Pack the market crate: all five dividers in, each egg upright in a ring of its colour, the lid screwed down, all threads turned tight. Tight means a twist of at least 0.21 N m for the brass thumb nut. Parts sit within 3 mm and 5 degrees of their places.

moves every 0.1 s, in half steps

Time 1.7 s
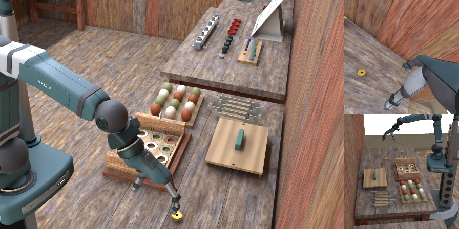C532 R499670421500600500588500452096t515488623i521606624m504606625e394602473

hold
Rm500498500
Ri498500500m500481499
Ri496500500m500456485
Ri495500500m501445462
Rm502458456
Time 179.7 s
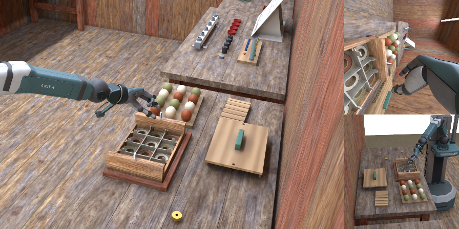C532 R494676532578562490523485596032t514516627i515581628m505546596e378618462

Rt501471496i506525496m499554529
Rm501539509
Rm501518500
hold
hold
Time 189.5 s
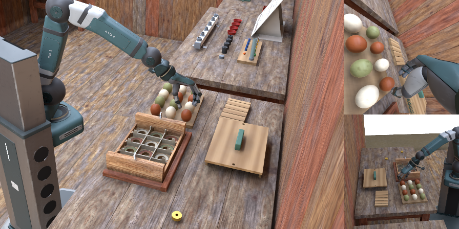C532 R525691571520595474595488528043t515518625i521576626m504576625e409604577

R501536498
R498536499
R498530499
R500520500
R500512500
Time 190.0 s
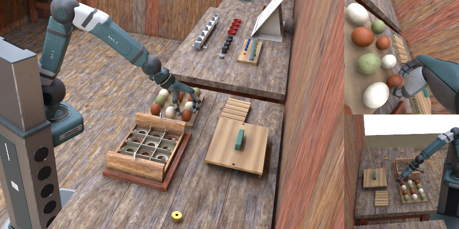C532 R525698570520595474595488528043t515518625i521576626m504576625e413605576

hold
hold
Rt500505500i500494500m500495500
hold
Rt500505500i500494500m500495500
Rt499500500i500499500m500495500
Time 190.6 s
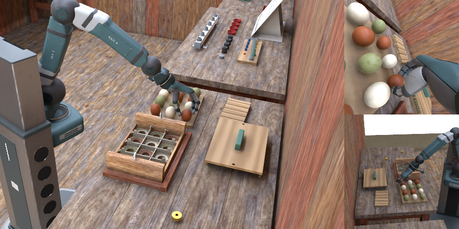C532 R525699570520595474595488528036t515521625i521572626m504571625e413605576

Rm500495500
Rm500495500
Rt500505499i500496499m500500499
Rt501510498i500493499m500499499
R500498500t501511498i500493499
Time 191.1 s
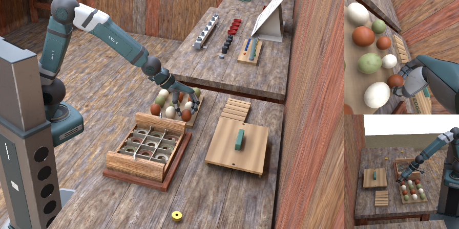C532 R525699570520595474595488528034t515521624i521571626m504569625e413605576

R500478500m500498499
R499456497
R495442489500502500500i500493498
R491436482500504500500
R482440466500508500500t501511498i500492498m500498499
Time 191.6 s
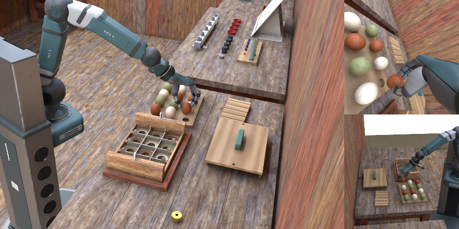C532 R524688569519595474596488526032t515522624i521571625m504568625e407603576

R472446448500512500500t501512497i499491498m500497499
R459464427500518500500t501513497
R452480410500522500500
R447492402500524500500t501512498
R445498399500524500500
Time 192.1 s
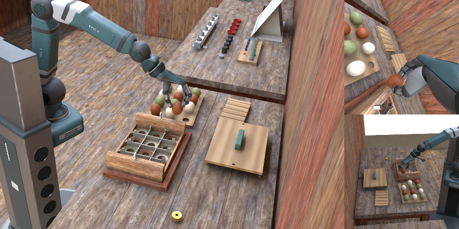C532 R513679550515595472599487510031t515522624i521571625m504568624e396602576

R444500396499526502500
R446500397499526502500
R444502396497526501500
R444502396498526499500
R444500396500528500500
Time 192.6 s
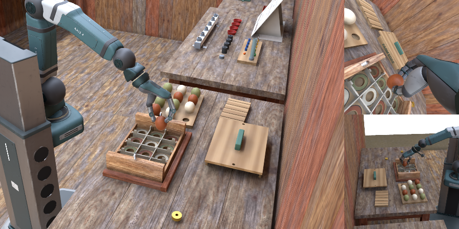C532 R499679524508595469598487487032t515522624i521571625m504568624e391602577

R444500396499528502500
R445506399499526502500
R449516406497524501500
R462534427497518501500
R473550453499510502500
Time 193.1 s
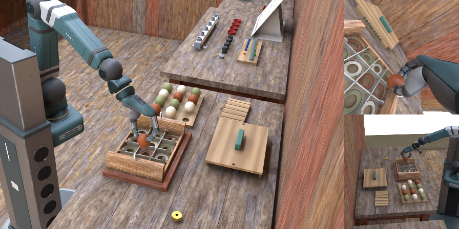C532 R486683501501595468593487466032t515522624i521571625m504568624e394602575

R485548476499506502500
R493538488t501510498i500492498m500499500
R498520496t501508499i500493499
R498508499
hold
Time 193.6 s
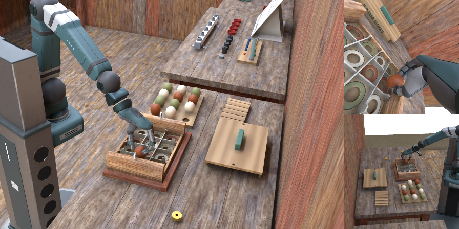C532 R484691498500595468592488464032t515522625i521571626m504568625e397602572

Rt501509498
hold
hold
hold
R499510502497498501500
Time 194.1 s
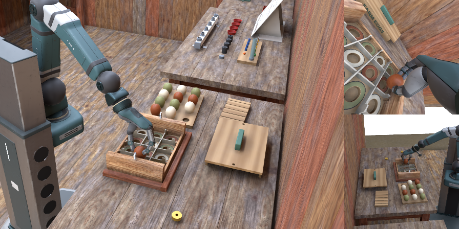C532 R484691497500595468592488464032t515522624i521571626m504568625e397602572

R499522502496496499500
R501528503494496498500
R499526504496496499500
R499520502497496501500
R500516500497498501500
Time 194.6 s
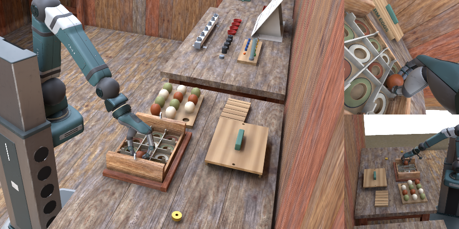C532 R484697498501593464594486467032t515522624i521571626m504568625e399602571

R500510500
Rt500506499i499494499
R500502500t500502500i500498500m500499500
Rt500499500i500501500m500501500
Rt500497500i500503500m500504500
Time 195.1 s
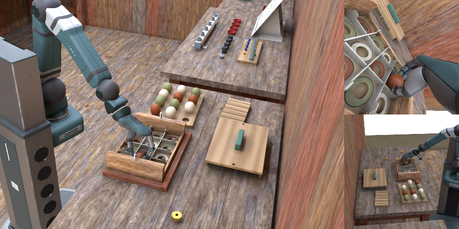C532 R484698498501593463594486468034t515521625i521571626m504568625e399603570

Ri500504500
hold
hold
Rm500502500
R500498500i500500499
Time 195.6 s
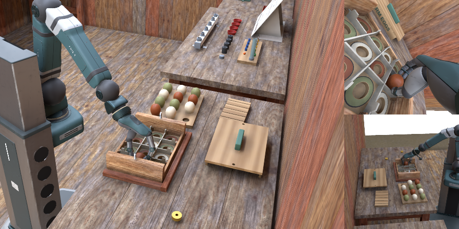C532 R484699498501593463594486468040t515519624i521575626m504572625e399603570

R500486500t500501500i500499499
R500470500i500499500
R500452500
R501440503
R506436516503498499500
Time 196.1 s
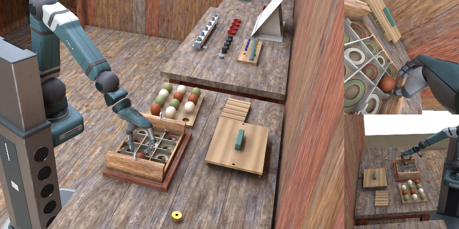C532 R484689498501593463594486468039t515520624i521574626m504573625e395602574

R516442534504494501500t500498500i500502500m500503501
R530462560507490500500
R539486586510486499500
R545496599510482499500
R548500601510482499500
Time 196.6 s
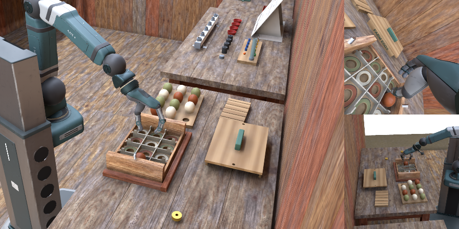C532 R492681515505595470596488477043t515518624i521576626m504576626e390602578

R548502601511482502500
R550500605511482502500
R549500607511482502500
R549502607511482502500
R549502607511482502500
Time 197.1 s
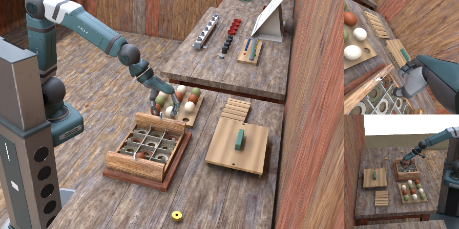C532 R504681542507598479599491492043t515518624i521576626m504576626e392602577

R549500607511482502500
R549502607509484504500
R551502608509484504500
R551502608509484504500
R548500609509486504500
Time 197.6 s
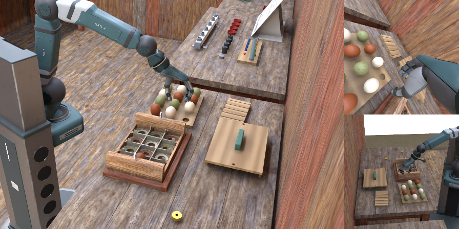C532 R516681568506599488600495507043t515518624i521576626m504576626e401602577

R548502609508488506500
R549502607508488506500
R549502607508488506500
R548500609508490506500
R548502609508490506500
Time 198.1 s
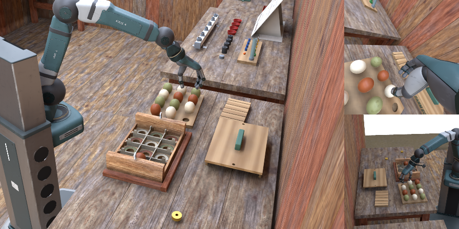C532 R529681596501600495599500517043t515518624i521576626m504576626e416606580

R547504603506490506500
R538518588504492505500
R528534567505496503500
R517540540
R505534518
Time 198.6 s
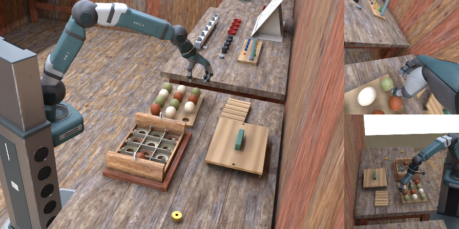C532 R538687615496600499597504523043t515518624i521576626m504576626e429611586

R499520504
hold
hold
hold
hold
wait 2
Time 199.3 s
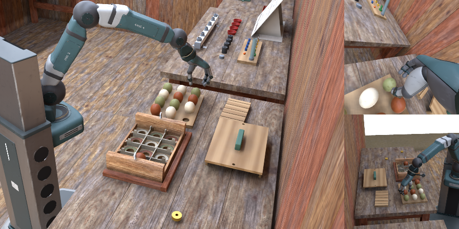C532 R538689616497600499597503523043t515518624i521576626m504576626e429612586

R500514500
R499528502
R497538501
R498536499
R500530500
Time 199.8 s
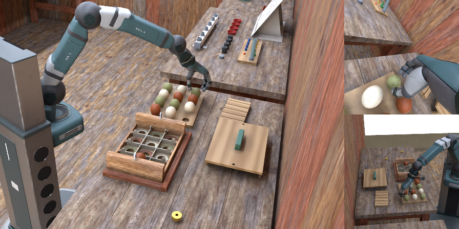C532 R537697616497600499597503523043t515518624i521576626m504576626e431612587

R500522500
R500512500
hold
hold
R500500500t500506500i500494500m500494500
hold
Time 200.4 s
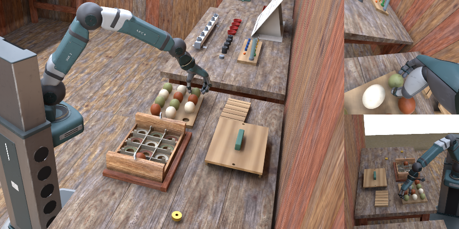C532 R537699616497600499597503523041t515519624i521575626m504575626e432613587

Ri500494500m500494500
Rt500499500i500499500m500494500
Rm500494500
Rm500494499
Rt501506499i500495499m501499499
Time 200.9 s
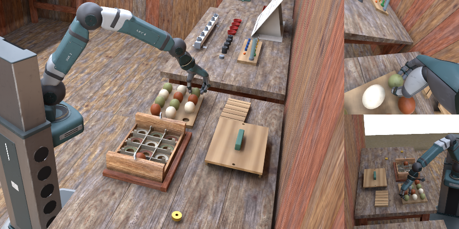C532 R538699616497600499597503523035t515519625i521572626m504567626e432613587

Rt501511498i500492498
R500498500i500494499
R500478500i499494499m500497499
R500456500i499493499
R497440498
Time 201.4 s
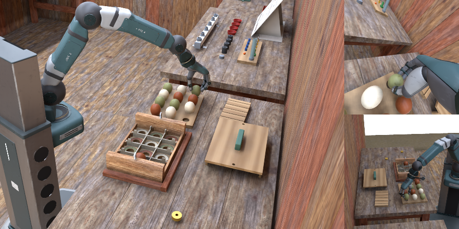C532 R538694616497600499597503523033t515521624i521571626m504568626e430612587

R496436495t501510499
R493434486499502502500t501511498i500492498
R488436478499504502500t501512498i500491498m500496499
R483440465500506500500t501513498
R474448449500508500500
